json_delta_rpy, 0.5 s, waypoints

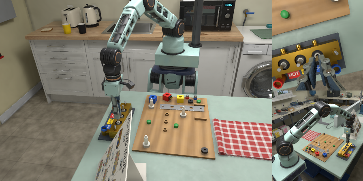R 624 -178 99, 1 0 -100, 100 7 1, 8. Base. Camera 1386 148 709, -82 -25 -51, -26 96 -5

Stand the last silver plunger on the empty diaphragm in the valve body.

{"arm": {"position": {"x": 0.0, "y": -0.2, "z": -17.6}, "grip": 0.00}, "base": {"forward": -0.1, "left": -0.1, "turn_left": 0.0}}
